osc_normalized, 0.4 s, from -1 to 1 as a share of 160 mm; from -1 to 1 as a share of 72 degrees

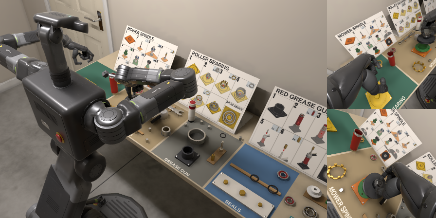R 371 82 150, 0 -1 -100, 90 43 0, 13, tips 15 27 124, 15 67 126, 6 43 73, -10 40 66, -21 40 59. L 347 433 201, -11 -33 -94, -94 34 -1, 18, tips 17 -24 106, 17 -70 107, 6 -43 74, -10 -41 66, -21 -39 60. Base. Camera -384 -811 1054, 56 51 -65, 67 -74 0

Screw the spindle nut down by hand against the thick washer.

[-0.002, -0.005, 0.002, -0.001, -0.002, 0.474, 0.87, -0.001, 0.029, 0.000, 0.004, -0.040, 0.001, 0.000, 0.000, 0.000, 0.000, 0.000, 0.000, 0.000, 0.000, 0.000, 0.000, -0.002, 0.001, 0.000, 0.000, 0.000, 0.64, 0.000, 0.000, 0.000, 0.000, 0.000, 0.000, 0.000, 0.000, 0.000, 0.000, 0.000, 0.000, 0.000, 0.000, 0.000, 0.000, 0.000, 0.000]
